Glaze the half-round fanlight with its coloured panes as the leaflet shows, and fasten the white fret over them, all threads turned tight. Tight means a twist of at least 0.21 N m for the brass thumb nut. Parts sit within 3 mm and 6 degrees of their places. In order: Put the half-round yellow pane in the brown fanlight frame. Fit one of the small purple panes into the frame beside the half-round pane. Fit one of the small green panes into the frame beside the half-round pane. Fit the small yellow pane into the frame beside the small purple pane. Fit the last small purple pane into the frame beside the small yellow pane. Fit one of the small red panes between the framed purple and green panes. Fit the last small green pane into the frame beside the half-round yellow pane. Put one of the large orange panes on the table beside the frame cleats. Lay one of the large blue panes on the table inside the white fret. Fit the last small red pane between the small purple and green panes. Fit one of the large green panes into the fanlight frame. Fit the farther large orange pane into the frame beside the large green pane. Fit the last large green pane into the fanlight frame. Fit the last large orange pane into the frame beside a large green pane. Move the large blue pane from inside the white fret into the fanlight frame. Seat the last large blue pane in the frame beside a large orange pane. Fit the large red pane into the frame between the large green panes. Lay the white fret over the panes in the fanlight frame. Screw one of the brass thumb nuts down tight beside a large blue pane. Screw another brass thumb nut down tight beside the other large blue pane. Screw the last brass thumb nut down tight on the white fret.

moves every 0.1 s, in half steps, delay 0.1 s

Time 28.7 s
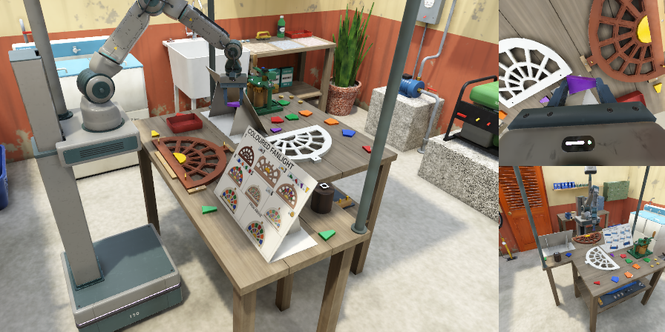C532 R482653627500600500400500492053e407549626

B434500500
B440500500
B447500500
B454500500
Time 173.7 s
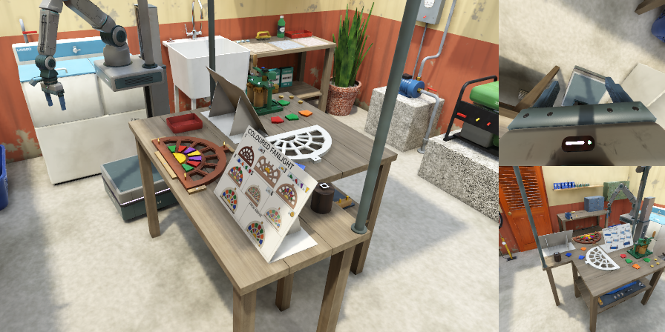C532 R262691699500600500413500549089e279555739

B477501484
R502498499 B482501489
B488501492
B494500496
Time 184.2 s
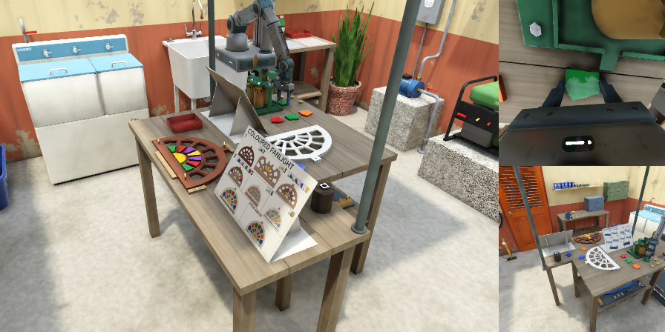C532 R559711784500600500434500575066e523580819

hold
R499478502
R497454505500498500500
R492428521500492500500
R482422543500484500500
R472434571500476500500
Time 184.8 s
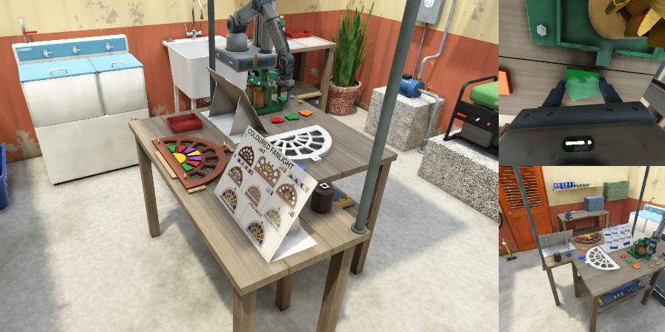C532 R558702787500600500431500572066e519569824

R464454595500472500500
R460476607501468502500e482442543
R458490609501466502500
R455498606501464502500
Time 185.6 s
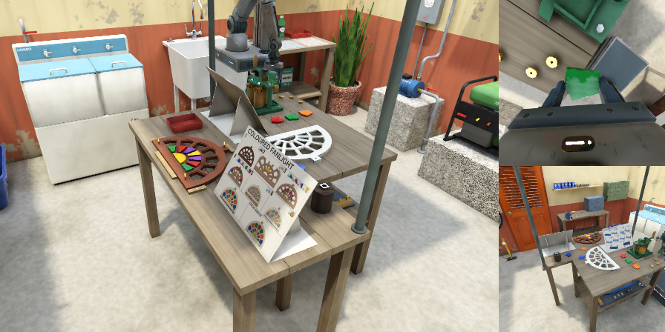C532 R540692825501600500405501532066e514549841

R396484522501460502500
R391480498501462502500
R389478480501462502500
R391478466501462502500
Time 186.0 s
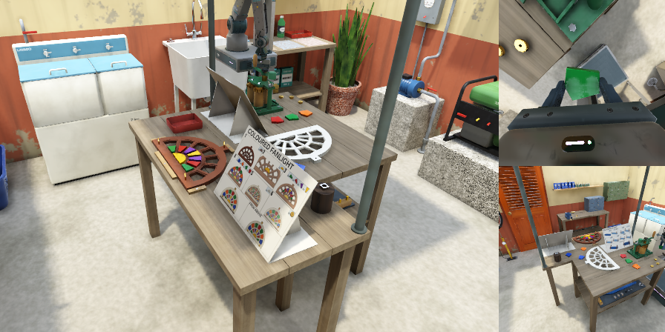C532 R519689829500600500400500505066e500544842

R393478458501462502500
R394478449501466502500e366498499
R398478446501468502500
R404478446500472500500
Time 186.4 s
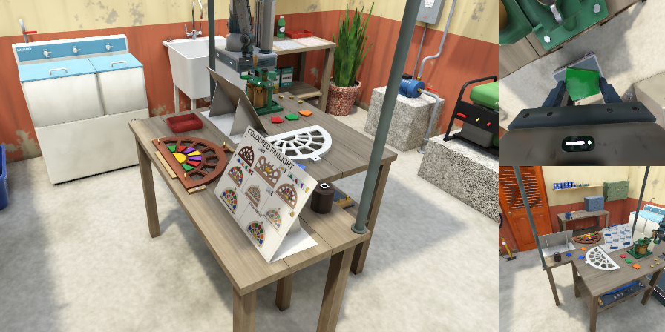C532 R501685821500600500402500482066e480543842

R415480449500476500500
R427482453500482500500
R441486459501486502500
R465492475
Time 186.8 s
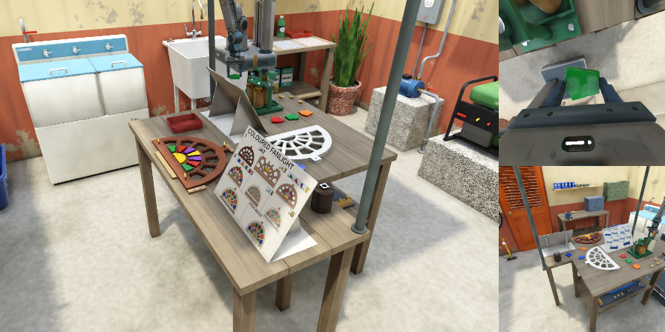C532 R483681811500600500406500465066e460544845

R487496491500498500500
hold
hold
R500500500
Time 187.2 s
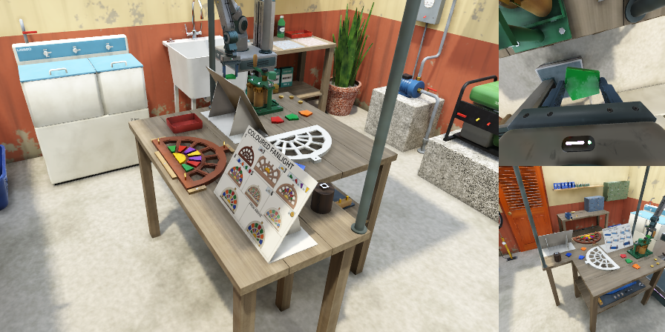C532 R479680807500600500408500462066e456545846

B507500500
B519500500
B533500499
B545500499
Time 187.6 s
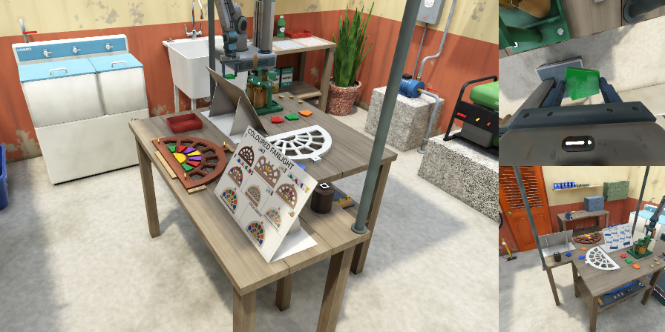C532 R475680805500600500408500462066e451545842

B555500499
B563500500
B567500499
B568500499
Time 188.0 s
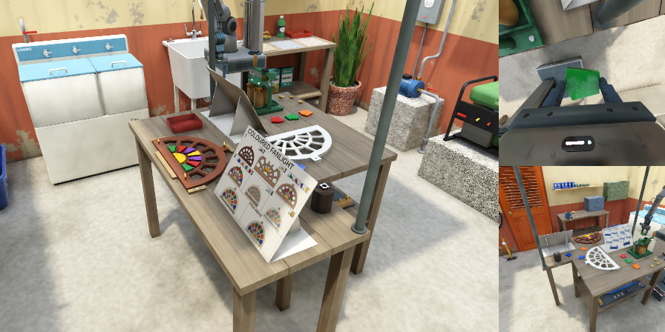C532 R455680794500600500407500462066e429545831

B565500499
B560500499
B552500499
B541500500
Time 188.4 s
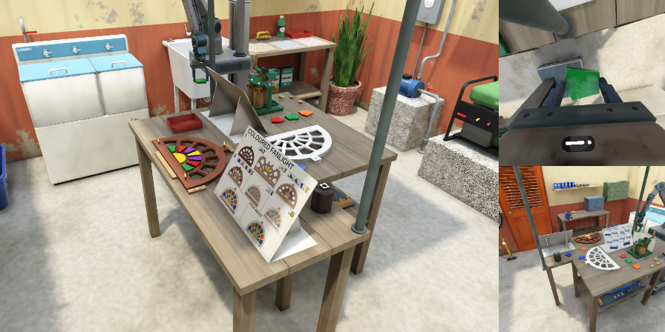C532 R432680782500600500407500462066e407545819

B528500500
B514500500
B507500503
B510500509
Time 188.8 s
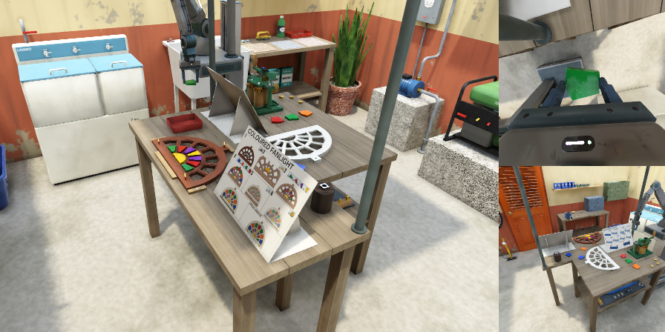C532 R423680777500600500407500463066e400545815

B521500518
B532501526
R499500498 B542501533
B550502540
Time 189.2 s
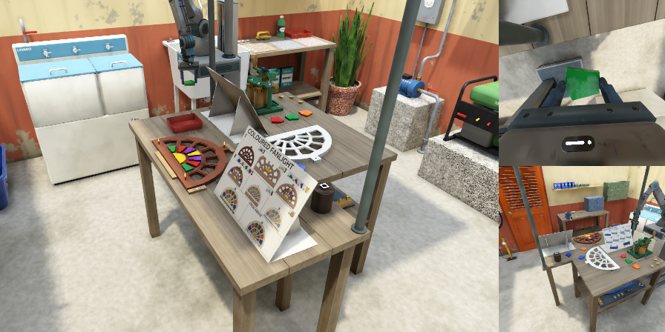C532 R420680771500600500409500458066e394545807

B557502545
B564503551
B569503553
B572504556
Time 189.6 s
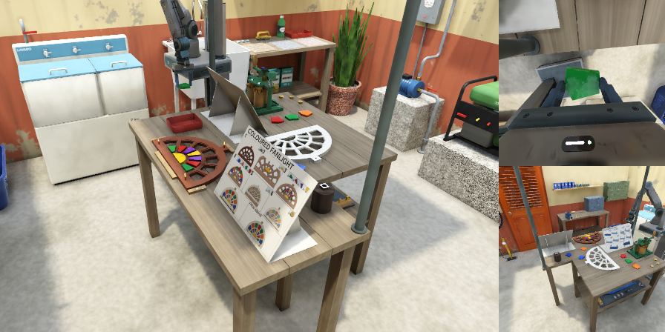C532 R415680759500600500415500448066e386545793

B573504557
B573504558
B571504555
B568504553
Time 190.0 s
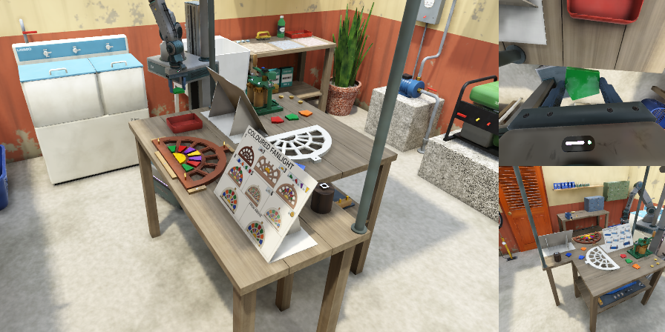C532 R408680737500600500426500433066e373545762

B564503549
B558503544
B550502538
B541502533
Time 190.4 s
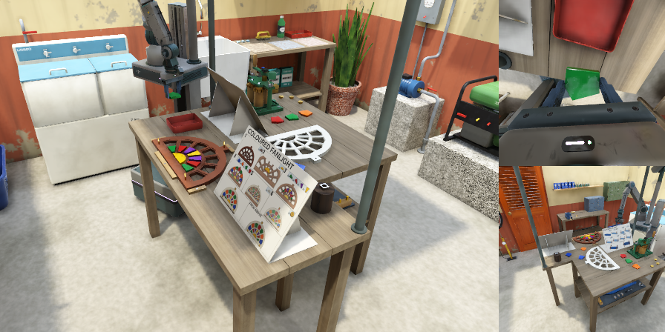C532 R406680720500600500436500423066e368545741

B532501524
B523501517
R498500501 B512501507
hold
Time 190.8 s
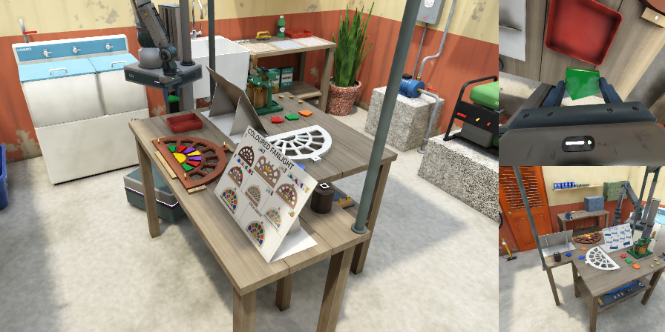C532 R406680711500600500441500419066e367545732

hold
hold
hold
R501500498 B500500500
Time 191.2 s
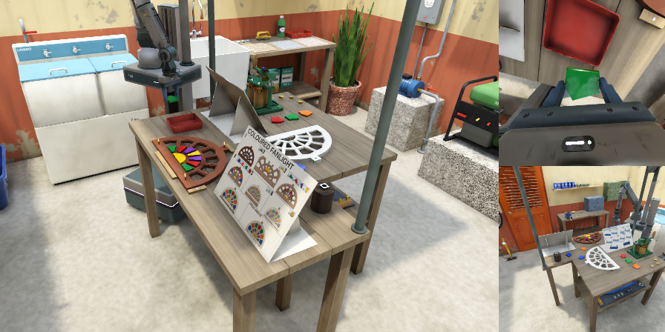C532 R406680711500600500441500419066e367545732

R509502483
R522506464
R536510439
R547512421
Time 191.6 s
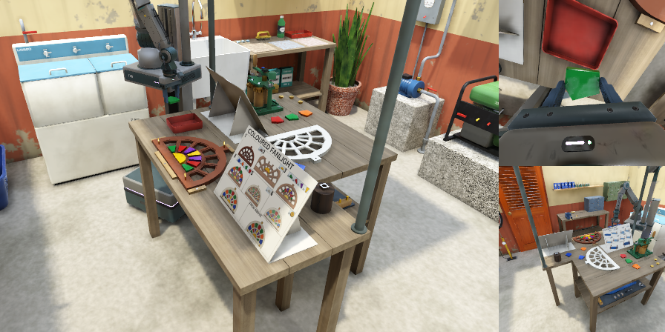C532 R409681706500600500441500420066e367549728

R555514406500498500500
R562518395
R565518392
R563518391498498501500
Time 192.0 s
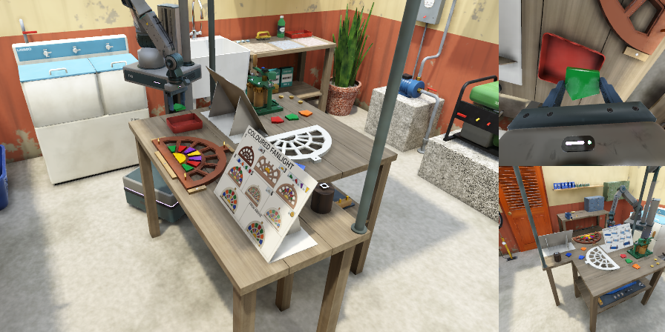C532 R420685687500600501441501419066e371562716

R563516393
R563518393
R563518393498498499500e539590457
R561520393
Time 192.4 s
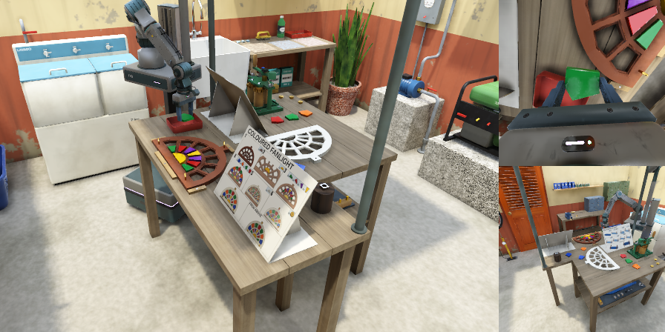C532 R432688667500600501442500418066e377574709

R557522401
R555526412
R545532428
R533538444500498500500
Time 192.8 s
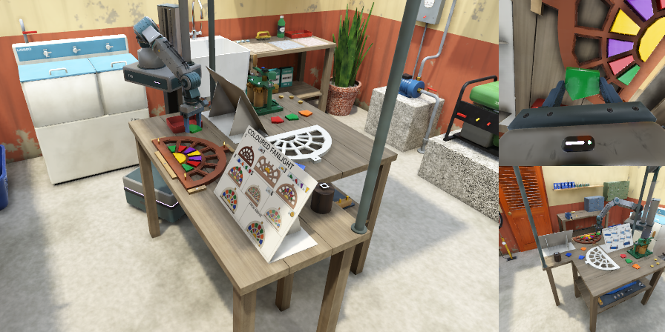C532 R445694645500600500443500418066e390599702

R520540464
R511538480
R504522493
hold
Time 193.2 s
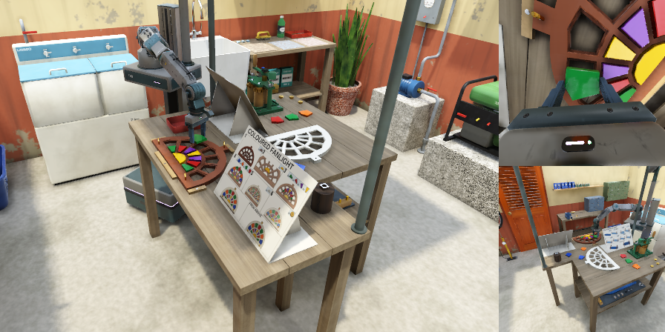C532 R448702639500600501444500417066e396611702

R500498500
hold
hold
R504502501
R508504500
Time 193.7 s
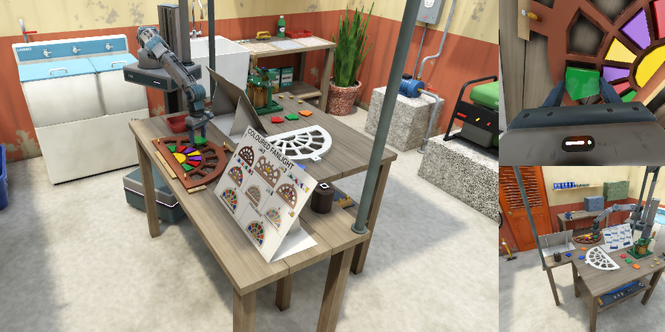C532 R449702638500600500443500417066e396611702

R508508500
R504508501
R502510501
R500510500
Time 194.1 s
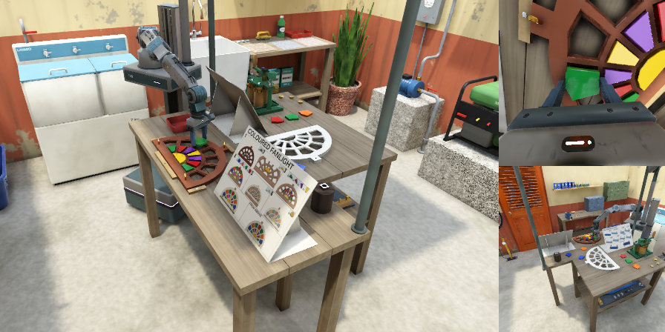C532 R450704638500600500443500418066e398614702

R500512500
R500512500
R500510500
R500508500
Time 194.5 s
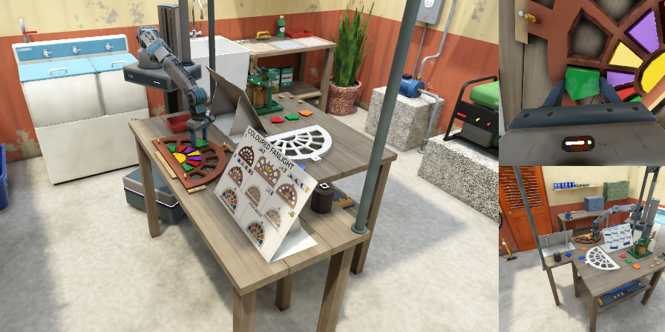C532 R450707639500600500443500417066e398616702

R500506500
R498506501500502500510
R498502501500502500505
hold
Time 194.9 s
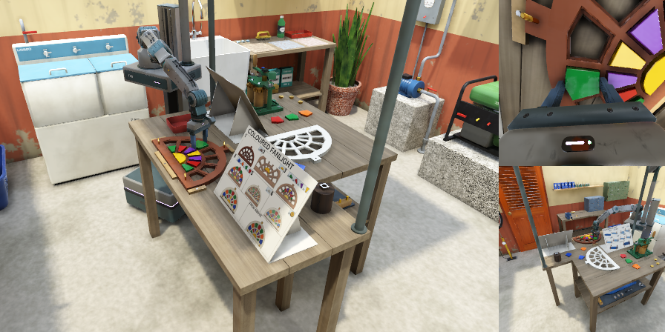C532 R450708638500600500443500418075e399617702

hold
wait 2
R498480501
R492456502
R472436511498506499500
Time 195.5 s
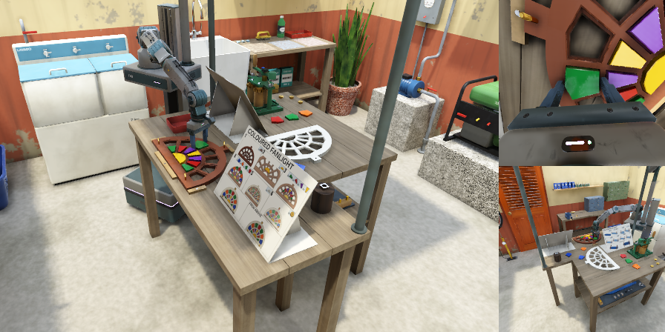C532 R450706639500600500443500418071e397613702

R447434525500512500518
R419446535500520500500e416392499
R401466545500524500500e408400505
R392484550500528500500
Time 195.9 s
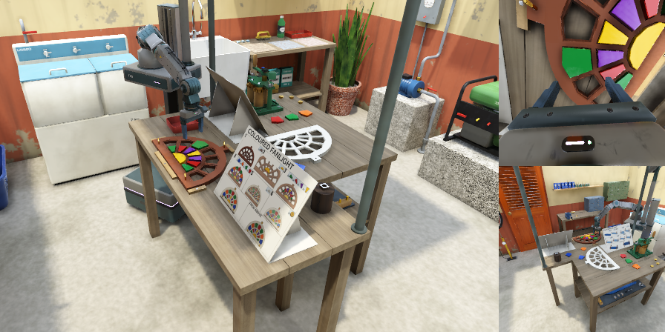C532 R438694644500600499435499424089e382592702

R390492551502530499500
R392496550502532499500
R391496548500532500500
R393496547500532500500
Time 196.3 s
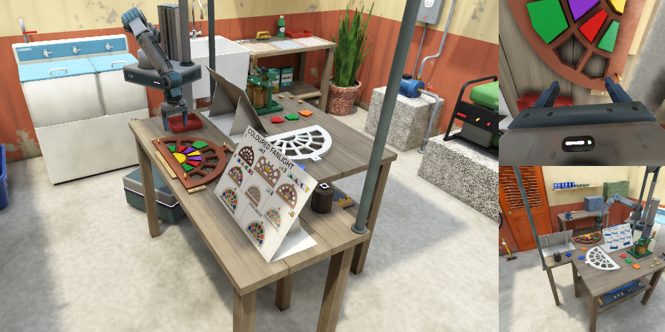C532 R416692654500600499420500440089e368577706

R393496547502534499500
R393498547502534499500
R391498548501532502500e444458530
R392498550501530502500e445460532
